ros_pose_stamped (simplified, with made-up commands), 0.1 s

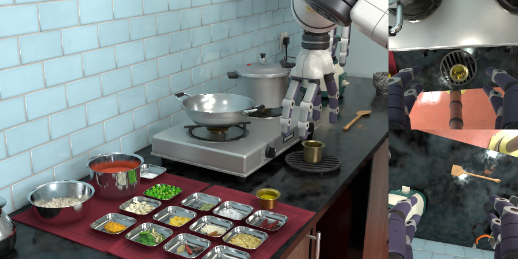R 517 -868 238, 0 0 -100, 0 100 0, 202, tips 29 -117 235, 29 116 235, -29 116 235, -29 -116 235. L 547 -163 148, 1 2 -100, -34 -94 -2, 186, tips 29 106 235, 29 -105 235, -29 -105 235, -29 106 235. Camera 390 1494 655, 29 -90 -31, -95 -31 -1
right_pose: {position: {x: 0.5170, y: -0.8680, z: 0.2384}, orientation: {x: 0.000, y: 1.000, z: 0.001, w: 0.001}}
right_gripper: {position: 0.2017}
right_thumb: {thumb_x: 0.0295, thumb_y: -0.1166, thumb_z: 0.2347}
right_index: {index_x: 0.0295, index_y: 0.1164, index_z: 0.2347}
right_middle: {middle_x: -0.0295, middle_y: 0.1164, middle_z: 0.2347}
right_ring: {ring_x: -0.0295, ring_y: -0.1164, ring_z: 0.2347}
left_pose: {position: {x: 0.5467, y: -0.1633, z: 0.1475}, orientation: {x: -0.985, y: 0.171, z: -0.002, w: 0.009}}
left_gripper: {position: 0.1861}
left_thumb: {thumb_x: 0.0294, thumb_y: 0.1064, thumb_z: 0.2349}
left_index: {index_x: 0.0295, index_y: -0.1053, index_z: 0.2350}
left_middle: {middle_x: -0.0295, middle_y: -0.1052, middle_z: 0.2350}
left_ring: {ring_x: -0.0295, ring_y: 0.1061, ring_z: 0.2349}

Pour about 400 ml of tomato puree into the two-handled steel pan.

right_pose: {position: {x: 0.5167, y: -0.8679, z: 0.2387}, orientation: {x: 0.000, y: 1.000, z: 0.000, w: 0.000}}
left_pose: {position: {x: 0.5623, y: -0.1382, z: 0.1955}, orientation: {x: -0.989, y: 0.149, z: -0.006, w: 0.004}}
left_thumb: {thumb_x: 0.0294, thumb_y: 0.1063, thumb_z: 0.2350}
left_index: {index_x: 0.0295, index_y: -0.1058, index_z: 0.2349}
left_middle: {middle_x: -0.0295, middle_y: -0.1053, middle_z: 0.2350}
left_ring: {ring_x: -0.0295, ring_y: 0.1060, ring_z: 0.2350}
